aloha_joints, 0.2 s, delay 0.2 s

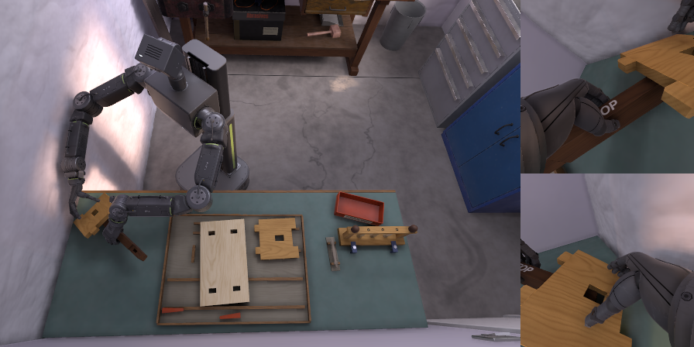R joints 70 35 -82 78 83 -24 54, 652 -45 81, -1 77 -64, 100 1 0, 81, tips 13 -11 103, 18 89 104, 3 90 105, -11 90 102, -24 88 86. L joints 79 36 -82 86 51 -67 53, 642 148 92, 0 1 -100, -100 4 0, 21, tips 13 -21 105, 18 -55 106, 3 -55 106, -11 -54 102, -23 -53 91. Torso joints 640. Base. Camera 509 748 1306, -36 -24 -90, -63 77 5
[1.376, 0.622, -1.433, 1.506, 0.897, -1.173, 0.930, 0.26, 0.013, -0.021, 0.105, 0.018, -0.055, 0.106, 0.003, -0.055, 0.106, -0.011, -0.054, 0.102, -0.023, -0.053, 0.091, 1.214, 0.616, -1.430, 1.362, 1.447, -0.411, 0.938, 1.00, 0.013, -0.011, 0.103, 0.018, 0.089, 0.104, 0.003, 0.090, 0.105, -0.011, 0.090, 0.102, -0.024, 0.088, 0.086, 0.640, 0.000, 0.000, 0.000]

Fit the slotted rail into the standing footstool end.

[1.377, 0.623, -1.431, 1.507, 0.899, -1.174, 0.930, 0.08, 0.014, -0.037, 0.100, 0.018, -0.046, 0.103, 0.004, -0.052, 0.105, -0.011, -0.053, 0.102, -0.023, -0.053, 0.091, 1.326, 0.522, -1.494, 1.275, 1.324, -0.571, 0.971, 1.00, 0.013, -0.011, 0.104, 0.018, 0.089, 0.104, 0.003, 0.090, 0.105, -0.011, 0.090, 0.102, -0.024, 0.088, 0.086, 0.640, 0.000, 0.000, 0.000]
